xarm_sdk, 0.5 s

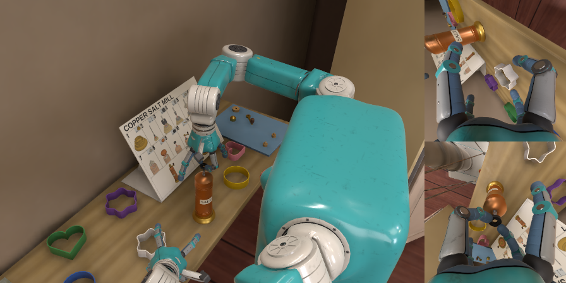R 338 -63 1028, 0 0 -100, 86 -51 0, 16, tips 0 -15 111, 76 0 121, 0 14 111, -76 0 121. L 338 145 909, 28 -77 -58, -66 28 -69, 105, tips 0 46 122, 73 0 123, 0 -73 123, -51 0 123. Base. Camera 56 627 1697, 28 -74 -62, -93 -36 1
right.set_servo_cartesian([337.8, -63.1, 1027.7, 179.8, 0.0, 59.6])
right.set_gripper_position(111)
right.move_thumb(0.0, -15.5, 111.2)
right.move_index(76.2, 0.0, 121.3)
right.move_middle(0.0, 14.4, 111.2)
right.move_ring(-76.2, 0.0, 121.3)
left.set_servo_cartesian([338.4, 145.1, 909.2, -129.8, -25.4, -140.3])
left.set_gripper_position(711)
left.move_thumb(0.0, 46.1, 121.9)
left.move_index(72.8, 0.0, 123.1)
left.move_middle(0.0, -72.8, 123.1)
left.move_ring(-51.4, 0.0, 122.9)
base.move(0.0, 0.0, 0.0)

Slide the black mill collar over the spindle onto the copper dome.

right.set_servo_cartesian([338.1, -64.3, 1021.5, 179.8, -0.1, 59.5])
right.set_gripper_position(11)
right.move_thumb(0.0, -10.0, 107.5)
right.move_index(75.9, 0.0, 121.5)
right.move_middle(0.0, 5.5, 105.0)
right.move_ring(-75.9, 0.0, 121.4)
left.set_servo_cartesian([338.3, 145.0, 909.2, -129.9, -25.4, -140.4])
left.set_gripper_position(715)
left.move_ring(-51.7, 0.0, 122.9)
